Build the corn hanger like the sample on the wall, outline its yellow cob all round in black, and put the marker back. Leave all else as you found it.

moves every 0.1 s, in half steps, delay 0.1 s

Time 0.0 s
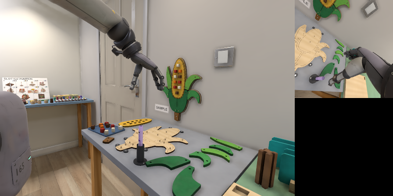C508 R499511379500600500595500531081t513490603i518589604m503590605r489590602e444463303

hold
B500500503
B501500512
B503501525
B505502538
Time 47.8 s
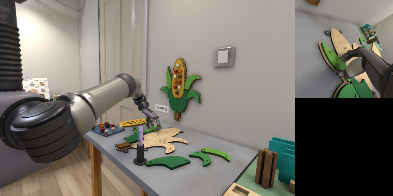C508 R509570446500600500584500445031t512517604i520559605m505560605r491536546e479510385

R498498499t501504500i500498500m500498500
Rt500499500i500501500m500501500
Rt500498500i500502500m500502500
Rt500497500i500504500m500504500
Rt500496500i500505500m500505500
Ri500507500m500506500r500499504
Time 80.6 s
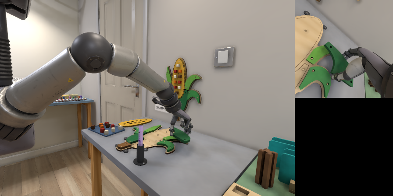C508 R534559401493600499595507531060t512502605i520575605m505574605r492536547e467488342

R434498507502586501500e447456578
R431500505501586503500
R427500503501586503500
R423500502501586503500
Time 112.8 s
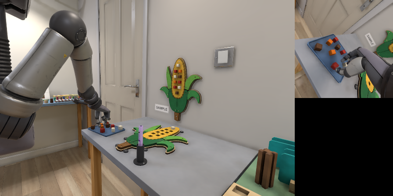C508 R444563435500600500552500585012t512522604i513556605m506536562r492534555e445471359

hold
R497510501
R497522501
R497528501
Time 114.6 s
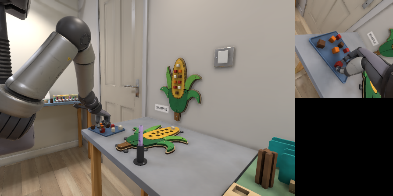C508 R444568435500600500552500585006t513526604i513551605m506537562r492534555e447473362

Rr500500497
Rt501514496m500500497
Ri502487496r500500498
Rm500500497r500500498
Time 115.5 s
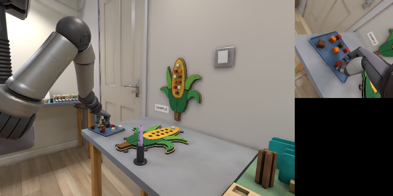C508 R444568435500600500552500585005t512527604i513551605m506537555r492534549e447473362

R502464501
R515444497500502500500t502513496m500501499r500501499
R535434495500506500500
R568442493500510500500e520502445
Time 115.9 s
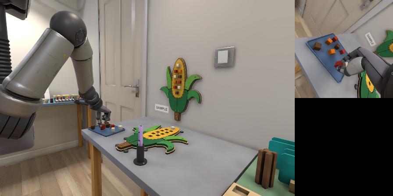C508 R445562435500600500553500585005t513527604i513551605m506537553r492535548e445471359

R596458492500512500500
R616476490500516500500
R623486489500518500500
R626494488500520500500
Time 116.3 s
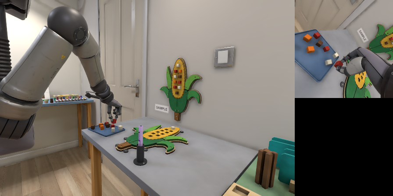C508 R462555433500600500559500581005t513527604i513551605m506538553r492536547e450472350

R626498488498520499500e544532483
R626504488498520499500
R626506488498518499500
R624510487501518498500
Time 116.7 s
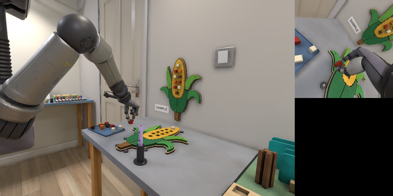C508 R484555431499600500568501573005t513527604i513551605m506538553r492536547e457477347

R621514488501516498500
R607526489501514498500
R589536493500512500500
R556542495e523532516
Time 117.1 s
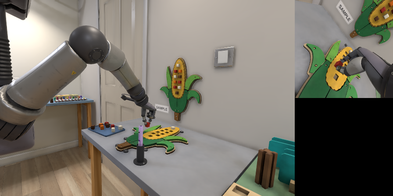C508 R504558429499600500574501567005t513527604i513551605m506538553r492536547e463483347

R526540499e515522513
R507528499e508512509
Re503504506
hold
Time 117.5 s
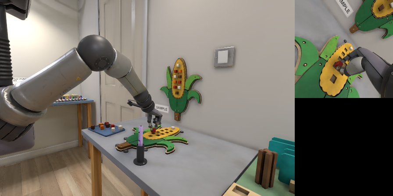C508 R509564428499600500576501565005t513527604i513551605m506538553r492536547e467488350

hold
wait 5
R497496501
hold
hold
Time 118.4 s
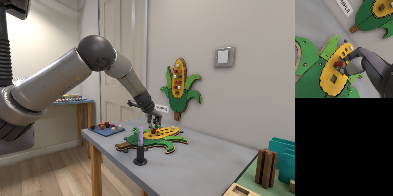C508 R509565428499600500576501565005t513527604i513551605m506538553r492536547e467488350

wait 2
R497500501499502497500
R497502501
R497506501499502497500
R499510502
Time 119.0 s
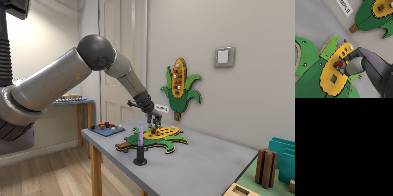C508 R509565428500600500576500565005t513527604i513551605m506538553r492536547e466487351

R499514502
R497514501
hold
R497504501
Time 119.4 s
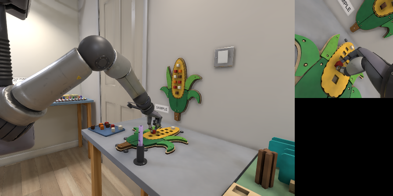C508 R509567429501600500577500564005t513527604i513551605m506538553r492536547e466488352

R497500501
hold
hold
Rt501509498i502491497
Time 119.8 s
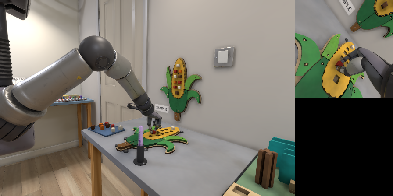C508 R509568429501600500577500564005t513527604i513551605m506538553r492536547e466488352

Rt500502499i500498499
Rt500499500i500501500
Rt500498500i499502500
Rt500497500i500503500
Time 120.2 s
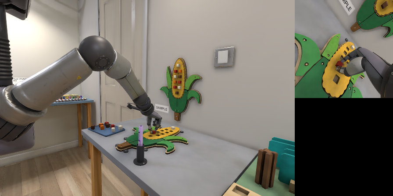C508 R509568429501600500577500564008t513525604i513553605m506538553r492536547e466488352

hold
Ri500503500m500500501r500500501
Rm500499505r500499504
Ri500501500r500498505
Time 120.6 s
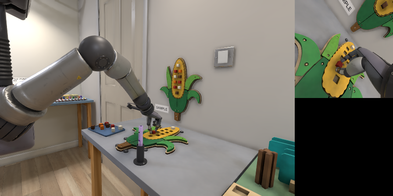C508 R509568429501600500577500564012t512523604i513556605m506538554r492536548e466488352

Rm499500505r500499505
Rm499500502r500499504
Rm500500502r500500503
Rm500500502
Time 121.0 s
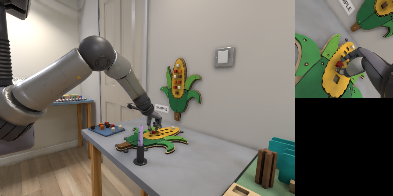C508 R509568429501600500577500564012t512523604i513557605m505537559r492534554e466488352

hold
Rm500500502
R497484501
R496466502
R480448507m500500501
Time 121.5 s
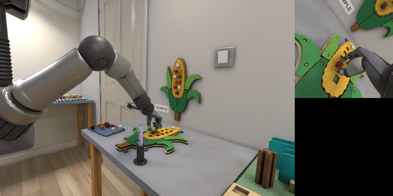C508 R509567429500600500577500564012t512523604i513557605m505537562r492534555e466488352

R456440517500498500500e483476490
R426450529500496500500e474470501
R404466540500494500500e467468518
R389482545500492500500e462466531
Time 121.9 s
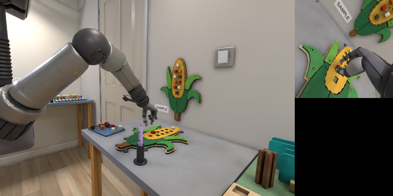C508 R502558432501600500576500565012t512523604i513557605m505536562r492534555e463484350

R383494549500492500500e457468540
R381500548500492500500e456470546
R381506548500492500500e455476551
R389512545499494502500
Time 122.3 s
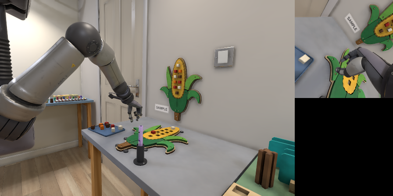C508 R482557440501600500573499568012t512523604i513557605m505537562r492534555e456478357

R401518541499494502500
R426524529
R452530519
R474526509
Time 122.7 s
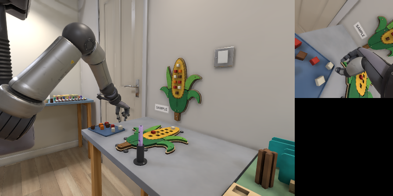C508 R467560447500600499571500571012t512523604i513557605m505537562r492534555e449475366

hold
hold
hold
hold
hold
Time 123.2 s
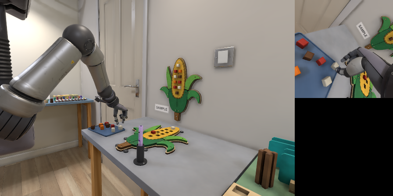C508 R465563447500600500571500571012t512523604i513557605m505537562r492534555e448475369

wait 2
R499510502
R499522502
R497530501
R498528499
hold
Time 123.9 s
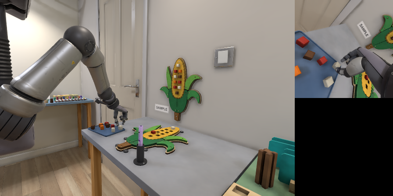C508 R465566448500600499571500571012t512523604i513557605m505537562r492534555e447476371

R500508500
hold
hold
hold
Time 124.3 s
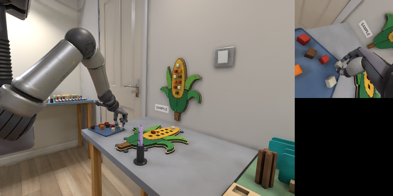C508 R465568447500600500571500571012t512523604i513557605m505537562r492534555e447477372

R497498501t500504500i500495500
hold
Rt500504500i500494500
Rt500504500
Rt501504499i501494498
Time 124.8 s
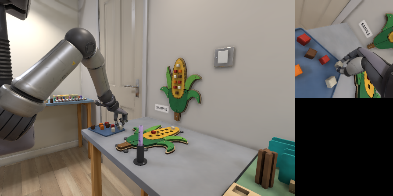C508 R465568448500600500571500571007t512525604i513553606m505537562r492534555e447477372

Rt501509497i502490496m500500498r500500498
Rt501514495i502486494m500500497
Ri502487495r500500497
Rm500500497
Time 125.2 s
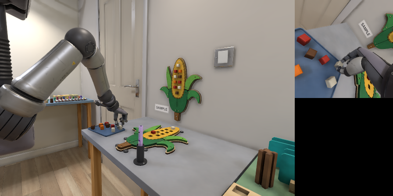C508 R465568448500600500571500571005t513526604i513551605m505537561r492534554e447477372

Rr500500498
Rm500500497r500500498
hold
Rt502514496m500500497r500500498
R498490499
R500472500m500500498r500500498
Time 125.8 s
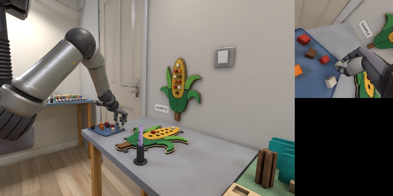C508 R465568448500600500571500571005t512526604i513551605m506537556r492534550e447477372

R510452499e511492467
R528434495m500501498r500501498
R555434492502502501500
R588450487500504500500
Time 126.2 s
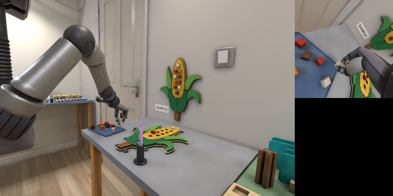C508 R466561447500600500571500571005t513526604i513551605m506537554r492534548e448476368

R612468485500506500500
R624484483500506500500t501514495r499501500
R628494480500506500500e556542474
R628502480500506500500e555548480
